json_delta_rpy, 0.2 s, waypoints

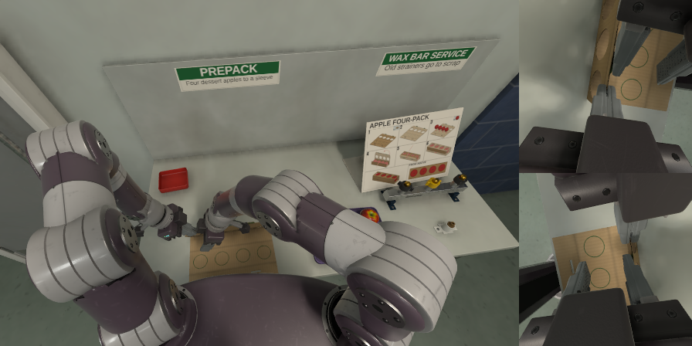R 297 176 120, -6 41 -91, 99 14 0, 48. L 328 229 111, 6 -41 -91, -99 -15 0, 1. Base. Head 0 53. Camera 15 2 857, 60 0 -80, 0 -100 0

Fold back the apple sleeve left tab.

{"right": {"position": {"x": 3.4, "y": 1.1, "z": -1.4}, "rotation": {"roll": 0.0, "pitch": 0.0, "yaw": -0.1}}, "left": {"position": {"x": 1.3, "y": 0.0, "z": -1.0}, "rotation": {"roll": -0.1, "pitch": 0.2, "yaw": 0.1}, "grip": 0.02}, "base": {"forward": 0.0, "left": -0.1, "turn_left": 0.0}, "head": {"pan": 0.0, "tilt": -0.2}}
